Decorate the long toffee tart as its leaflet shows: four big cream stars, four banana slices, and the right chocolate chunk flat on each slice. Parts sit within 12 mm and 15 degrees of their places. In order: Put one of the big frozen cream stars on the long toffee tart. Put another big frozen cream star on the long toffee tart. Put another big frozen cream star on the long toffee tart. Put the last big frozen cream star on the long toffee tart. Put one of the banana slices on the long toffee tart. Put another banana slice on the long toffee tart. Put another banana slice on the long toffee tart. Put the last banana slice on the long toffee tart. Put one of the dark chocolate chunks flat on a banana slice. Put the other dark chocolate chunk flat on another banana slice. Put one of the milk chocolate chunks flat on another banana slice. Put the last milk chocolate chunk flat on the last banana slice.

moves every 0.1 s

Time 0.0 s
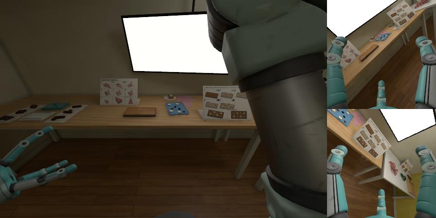C527 R600514312522529593591461491142t500418647i571541647m429541647e528486292 L423568306557507582582500443142t500582647i571459647m429459647e395630237 E485527

R501499499 L501499499
hold
L502498499500501499500
L504496499500502498500
L506494499500503497500e498498501
L508493498499505495500e496497500
L510491497499506493500e495497499
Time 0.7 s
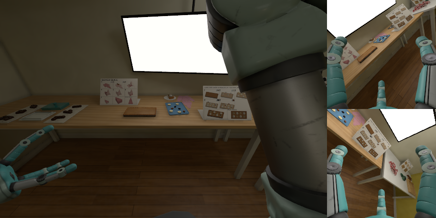C528 R600514312522529593591460491142t500418647i571541647m429541647e528486292 L424567306560505580580498440142t500582647i571459647m429459647e394630237 E485527

L512489496499508491500e496497500
L514487496498510489500e496496501
L515484495497512487500e495495501
L515482494496513485500e495495501
L515480493495514483500e494495501
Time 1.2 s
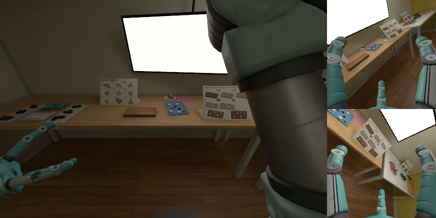C528 R600514312522529593591460491142t500418647i571541647m429541647e528486292 L430562304571498571569483430142t500582647i571459647m429459647e392628237 E485527

L515478492494516480500e493495501
L514475491492517478500e493494502
L512473490490518476500e492493502
L510470490488519474500e492492502
L506469491486521472500e492492501
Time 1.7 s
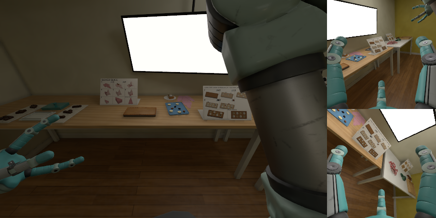C528 R600514312522529593591460491142t500418647i571541647m429541647e528486292 L435551300582481553541456420142t500582647i571459647m429459647e389625238 E485527

L502467492484522470500e492492501
L497465495482522469500e491491501
L492464498479523467500e491491501
L486464503476523466500e491490501
L481466508474524464500e491490501
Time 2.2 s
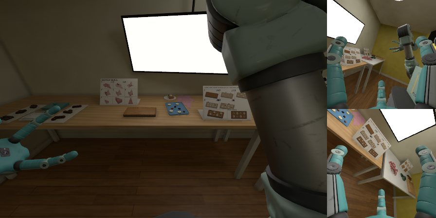C528 R600514312522529593591460491142t500418647i571541647m429541647e528486292 L433537298582455535490428432142t500582647i571459647m429459647e385621238 E485527

L475468514471524463500e491490501
L470471521469525462500e490490501
L465475528467525461500e490489501
L460481535465524460500e490489500
L457488542463524459500e491489499
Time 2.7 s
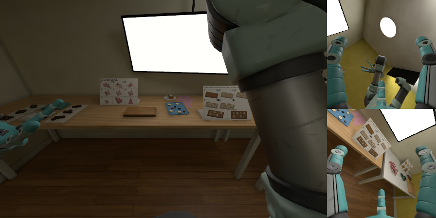C528 R600514312522529593591460491142t500418647i571541647m429541647e528486292 L422526306565432534437427474142t500582647i571459647m429459647e380616238 E485527

L453496548462523458500e490488499
L451504553461522456500e490487499
L448514556460520455500e490487498
L445522557460518454500e489486498
L442530556461516453500
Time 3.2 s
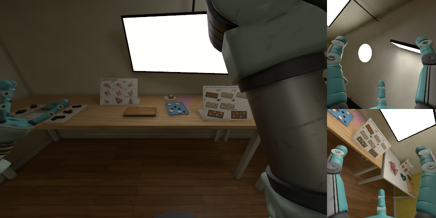C528 R600514312522529593591460491142t500418647i571541647m429541647e528486292 L398527330531428562406488533142t500582647i571459647m429459647e376611237 E485527

L440536553461514451500
L438542548462512450500
L437546540464509449500
L437549532466506448500
L439550523468503447500
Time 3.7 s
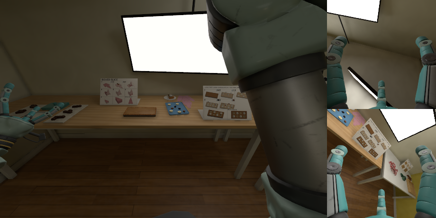C528 R600513312522529593591460491142t500418647i571541647m429541647e528486292 L371546351502458591434568533142t500582647i571459647m429459647e370603235 E485527

L443551514470501448500
L448550506472499449500
L453548499474497450500
L458544492476495451500
L464541487478493454500
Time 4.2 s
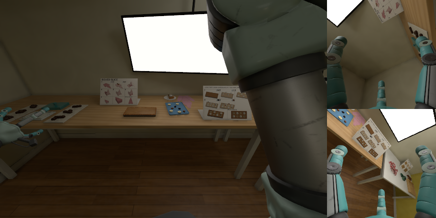C528 R600513312522529593591460491142t500418647i571541647m429541647e528486292 L348568354486502599500600498142t500582647i571459647m429459647e366595232 E485527

L470537483480492457500
L476533481482492460500
L481528479484492463500
L485524478485492466500
L488520478486493469500e496488497
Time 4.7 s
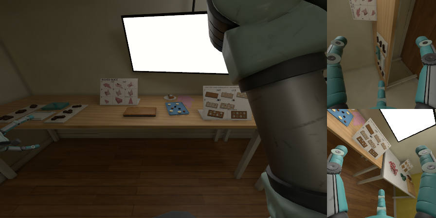C528 R600513312522529593591460491142t500418647i571541647m429541647e529486292 L338584347486536592555580477142t500582647i571459647m429459647e363588229 E485527

L491516479488493472500e497491499
L494513480489493476500
L496511482491494479500
L498508484492495482500
L498505486494496485500
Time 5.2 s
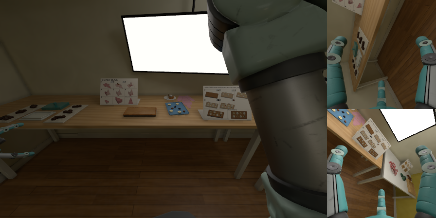C528 R600513312522529593591460491142t500418647i571541647m429541647e529486292 L335591339494553585581552474142t500582647i571459647m429459647e361584227 E485527

L500503489495497489500
L500502491496497492500
hold
hold
L501498498500500499500
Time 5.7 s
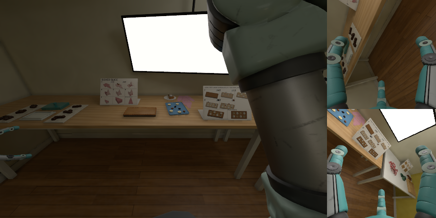C528 R600513312522529593591460491142t500418647i571541647m429541647e529486292 L334592336497557582587541474142t500582647i571459647m429459647e361582226 E485527

hold
L501498499
hold
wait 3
L503497499
L503496499
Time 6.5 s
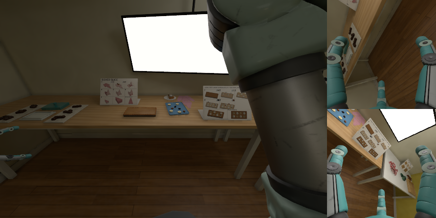C528 R600513312522529593591460491142t500418647i571541647m429541647e529486292 L334592335497557582588541474142t500582647i571459647m429459647e361582226 E485527

hold
hold
hold
hold
B502500498
B506501492
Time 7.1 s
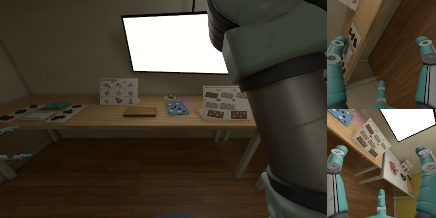C527 R600513312522529593591460491142t500418647i571541647m429541647e529486293 L335592335497557582588541474142t500582647i571459647m429459647e360582226 E485527

B511503485
B516504477
B521504470
L501499500 B526505463
B531506457
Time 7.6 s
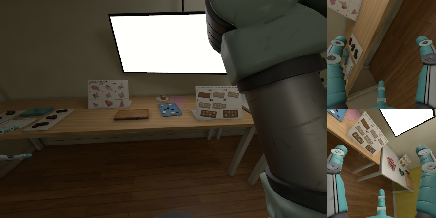C527 R600513313522529593591460491142t500418647i571541647m429541647e528486293 L335592336498557582588541474142t500582647i571459647m429459647e361582227 E485527

B536506451
B540507445
B543508439
B547508434
B551508429
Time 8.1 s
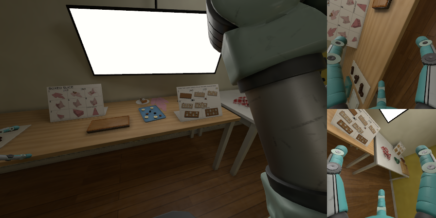C527 R600513313522529593591460491142t500418647i571541647m429541647e529486293 L335592336498557582588541474142t500582647i571459647m429459647e361582226 E485527

B554508425
B556508422
B558509420
B559509417
B561509416
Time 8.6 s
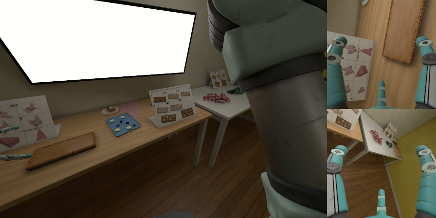C527 R600513312522529593591460491142t500418647i571541647m429541647e529486293 L335592335498557582588541474142t500582647i571459647m429459647e361582226 E485527

B562509415
B562509414
B561509414
B560509416
B559509418
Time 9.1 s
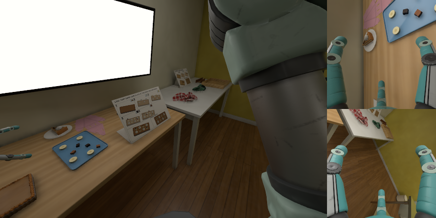C528 R600513312522529593591460491142t500418647i571541647m429541647e530486292 L335592335498557582588541474142t500582647i571459647m429459647e361582225 E485527

B558508420
B556508423
B553508426
B550508430
B547508435
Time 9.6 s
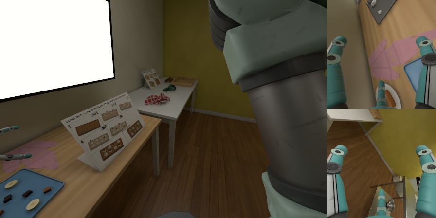C528 R600513312522529593591460491142t500418647i571541647m429541647e530486292 L335592335498558582588541474142t500582647i571459647m429459647e361582225 E485527

B543508440
B539507445
B535506451
B530505458
B525505465
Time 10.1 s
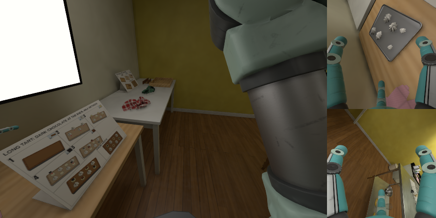C528 R600513312522529593591460491142t500418647i571541647m429541647e529485291 L335592335497558582588541474142t500582647i571459647m429459647e361582225 E485527

B520504471
B515503478
B510502486
B505501493
hold
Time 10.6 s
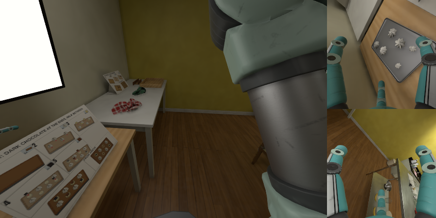C528 R600513312522529593591460491142t500418647i571541647m429541647e529485291 L335592335497557582588541474142t500582647i571459647m429459647e361582225 E485527

hold
hold
hold
hold
hold
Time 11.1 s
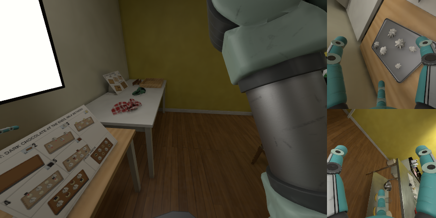C528 R600513312522529593591460491142t500418647i571541647m429541647e529486292 L335592335497557582588541474142t500582647i571459647m429459647e360582226 E485527

hold
hold
E503500
E519503
E547507
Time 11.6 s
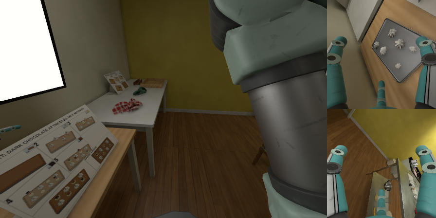C528 R602513310524529593591460489142t500418647i571541647m429541647e530486292 L337592338499557582587541473142t500582647i571459647m429459647e360582228 E486527

E581512
E612516
E635519
E648521
E650521
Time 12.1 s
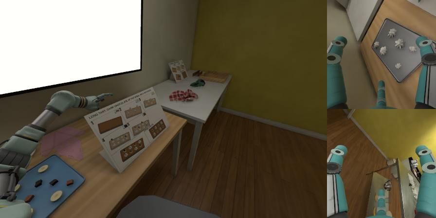C532 R632511243570529565571460441142t500418647i571541647m429541647e561484266 L425590410544557569558541430142t500582647i571459647m429459647e385580305 E519532

E641520
E621517
E591513
E556508
hold
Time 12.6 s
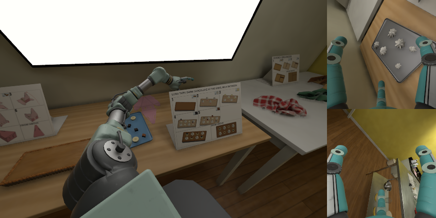C537 R618509166595529513524460411142t500418647i571541647m429541647e574482225 L544588422576557532507541409142t500582647i571459647m429459647e451578358 E554537

hold
hold
hold
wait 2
L502507501500502500500t500497500i497502500m503502500
L505516504501505500500t500488500i490506500m510506500
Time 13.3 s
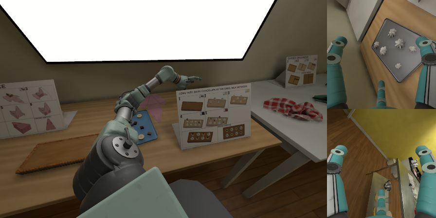C538 R616509161595529509521460411142t500418647i571541647m429541647e574482223 L551587420577557529504541409142t500582647i571459647m429459647e456578360 E556537

L508525507501510500500t500488500i490506500m510506500
L510530510501513500500t500490500i491505500m509505500
L511533511500513499500t500494500i490505500m509505500
L511532510500512499500t500495500i490505500m510505500
L507523505t500495500i491506500m509505500
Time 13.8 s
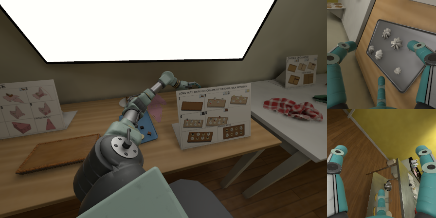C538 R616509162595529509521460411142t500418647i571541647m429541647e574482222 L556601424581557516489541409110t500565647i553469647m446469647e466584360 E556537

Lt500494500i491506500m509506500
L501502499t500493500i490506500m510506500
Lt500492500i490505500m510506500
L500498499t500491500i490506500m510506500
Lt500491500i496502500m504502500
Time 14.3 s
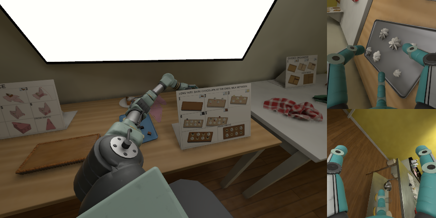C538 R615509161595529509521460411142t500418647i571541647m429541647e573482222 L557604425581556514487541410083t500555647i541476647m459477647e469585360 E556537

Lt500492500i496502500m504502500
Lt500490500
L508502496500499500500t500495499i491505498m509505498
L520508493500498500500t500499500i499501500m501501500
L532513489500496500500t500498500
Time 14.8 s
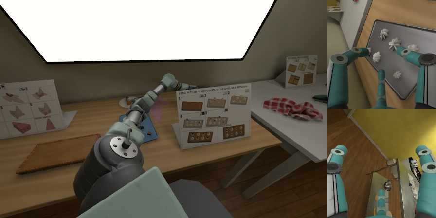C538 R616509161595529509521460411142t500418647i571541647m429541647e574482222 L559605424581557514487541410062t500543647i532481646m468481646e471586360 E556537

L539516488500494500500t500497500
L535518489501494500500m499499500
L527522492501495500500
L516523495
L508522497
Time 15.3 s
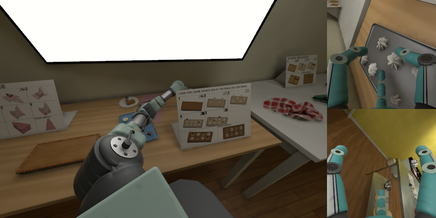C538 R615509161595529509521460411142t500418647i571541647m429541647e573482223 L572613421580557520493541409065t500540647i535480647m465480647e478591358 E556537

L503518498
L501514499
L500508499
hold
hold
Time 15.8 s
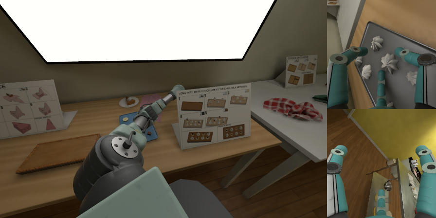C538 R615509161595529509521460411142t500418647i571541647m429541647e573482223 L573619421580556520494541409064t500539646i535480647m465480647e479594357 E556537

hold
Lt500502501
hold
L500502499t500495501i494503500m505503500
L499503499t500488500i489506500m510506500
L499504499t500488500i489506500m510506500
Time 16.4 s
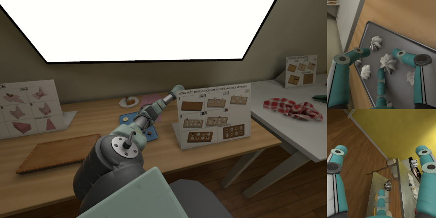C538 R616509162595529509521460411142t500418647i571541647m429541647e573482223 L573620421580556520494541409053t500533647i530483647m469482647e479594357 E556537

Lt500499500i495503500m503502500
L498500499t500498499i499501499
L498496499t500495498i496503498m506507497
L498489498t500492498i492505497m510509496
L499479498
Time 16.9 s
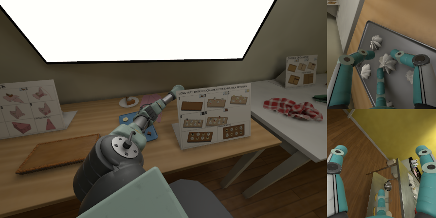C538 R615509162595529509521460411142t500418647i571541647m429541647e573482223 L572619421580557520494541409041t500529647i520489645m473481647e479594356 E556537

L498468498500501499500
L492460497501502497500
L481458494501503496500m507509497
L463465490501504494500
L447475487501505494500
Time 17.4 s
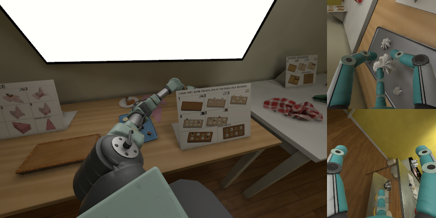C538 R615509161595529509521460411142t500418647i571541647m429541647e573481223 L565605419583553518493542410038t500529647i517491644m473481647e471589358 E556537

L436483484501506494500
L431488483501506495500
L429491485501506496500
L428493488500506498500e440486484
L428493492500504499500m506510498e447486483
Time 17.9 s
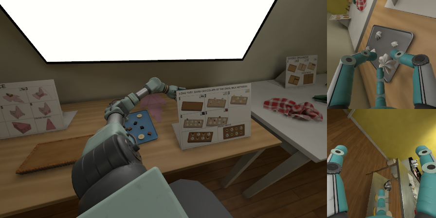C538 R616509161595529509521460411142t500418647i571541647m429541647e574482223 L537601414587548513489544411038t500529647i517491644m473481647e443585354 E556537

L428494496500501501500e453488482
L428494501500497502500e458493480
L427494504500494503500e464500478
L427494506499489505500e467505476
L426494506498485506500
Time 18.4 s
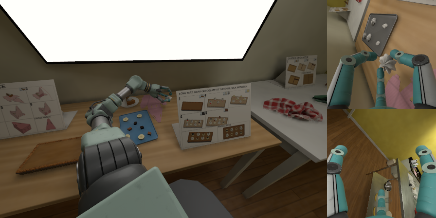C538 R616509162595529509521460411142t500418647i571541647m429541647e574482223 L508599415584551518494543410038t500529647i517491644m472481647e426583345 E556537

L426494507498481507500
L432493506498481506500
L453495504499486505500
L475497502499492503500
hold
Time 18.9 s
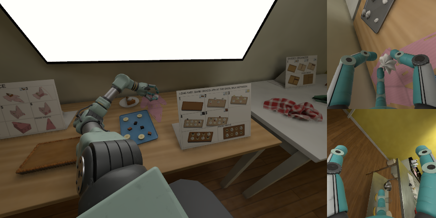C538 R616509162595529509521460411142t500418647i571541647m429541647e574482223 L488597418576556533508542409038t500529647i517491644m472481647e417586337 E556537

hold
hold
hold
Lm507510497
B499499502
B494493511
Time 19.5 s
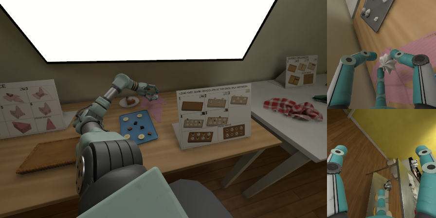C538 R616509162595529509521460411142t500418647i571541647m429541647e574482223 L487598418575557533509541409038t500529647i517491644m472482647e416586337 E556537

B486484527
B479474544
B473466556
B468461564
B466458568
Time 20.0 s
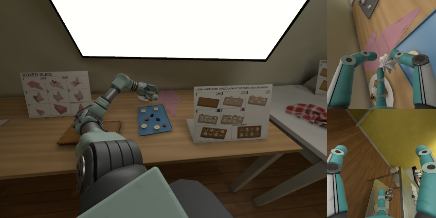C538 R616509161595529509521461410142t500418647i571541647m429541647e574481221 L487597417575557533509541409038t500529647i517491644m472482647e416586336 E556537

B468459568
B471463562
B476470551
B482479536
B490489519
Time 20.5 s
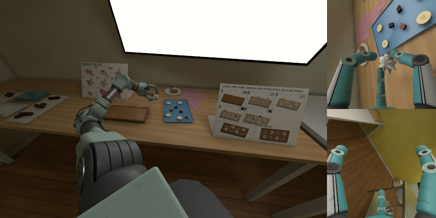C537 R616509162595529509521461410142t500418647i571541647m429541647e575482224 L487597419575557533509541409038t500529647i517491644m472482647e416586336 E556537

hold
hold
hold
hold
hold
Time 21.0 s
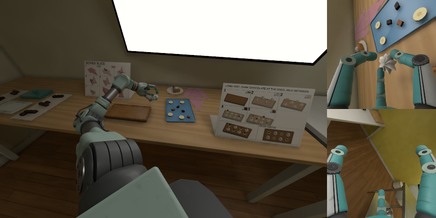C538 R616509162595529509521460411142t500418647i571541647m429541647e574482222 L487598418575557533509541409038t500529647i517491644m472482647e416586336 E556537

hold
hold
Lm506511497
hold
hold
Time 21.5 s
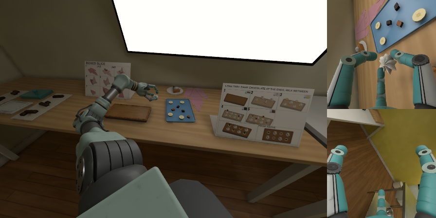C538 R616509162595529509521460411142t500418647i571541647m429541647e574482223 L487598418575557533509541409039t500529647i517491644m472482647e416586337 E556537

hold
hold
L498498497
L489497492500496500500
L478496485500492500500
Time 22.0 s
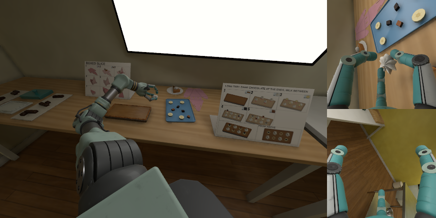C538 R616509162595529509521460411142t500418647i571541647m429541647e574482223 L486597417575557534510541409039t500530647i517491644m472483647e416586336 E556537

L467496478499485501500
L460495473499481501500
L454495470499479502500
L453497470499481501500
L462508476499487501500m507509497
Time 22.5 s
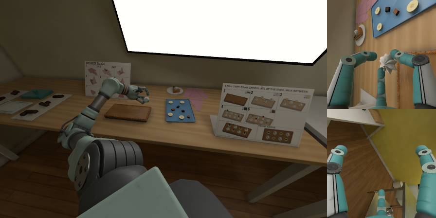C538 R616509162595529509521460411142t500418647i571541647m429541647e574482223 L470597408563559550531540414039t500530647i517491644m472483647e406593321 E556537

L476518484
L488518492
L496510496500499500500
hold
hold
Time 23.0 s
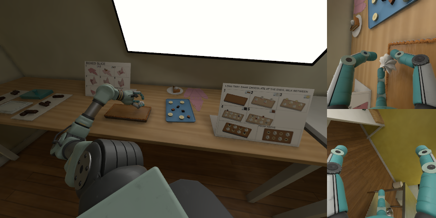C538 R616509162595529509521460411142t500418647i571541647m429541647e574482223 L463602404560559554536540416039t500530647i517491644m472483647e405597314 E556537

hold
L503507503
L506516506
L507523506
L504523504
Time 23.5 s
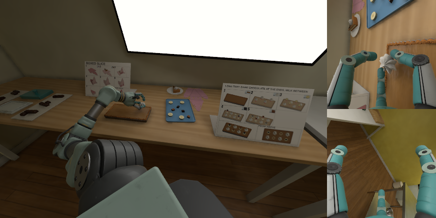C538 R616509162595529509521460411142t500418647i571541647m429541647e574482223 L465606406560559554536540416039t500530647i517491644m472483647e406599314 E556537

L502520501e508515497
L500516499
L500512499
L500508499
L500505499
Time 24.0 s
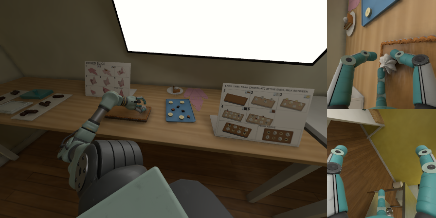C538 R616509162595529509521460411142t500418647i571541647m429541647e574482223 L465613407560559554536540416039t500530647i517491644m472483647e408604313 E556537

hold
Lm508508497
hold
hold
L500497499t500496499m504505499
